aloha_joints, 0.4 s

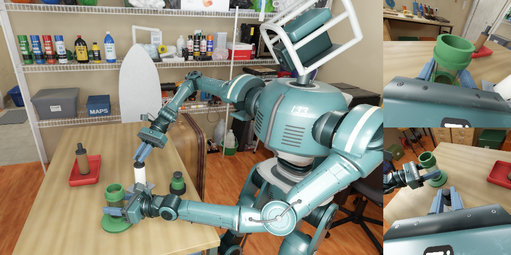R joints 60 91 -77 126 -131 25 38, 467 -326 143, 76 28 -58, 35 -94 0, 17. L joints 49 -10 -62 49 -140 7 -2, 607 -225 71, 62 -76 -20, -78 -63 0, 55. Torso joints 432. Base. Camera 745 405 628, -53 -74 -42, -82 57 2
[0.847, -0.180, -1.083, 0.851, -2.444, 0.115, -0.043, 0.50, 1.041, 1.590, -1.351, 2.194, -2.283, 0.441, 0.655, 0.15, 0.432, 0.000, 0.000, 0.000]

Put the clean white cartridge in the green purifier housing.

[0.848, -0.181, -1.091, 0.838, -2.437, 0.111, -0.042, 0.41, 1.130, 1.627, -1.211, 2.232, -1.990, 0.599, 0.488, 0.00, 0.432, 0.000, 0.000, 0.000]
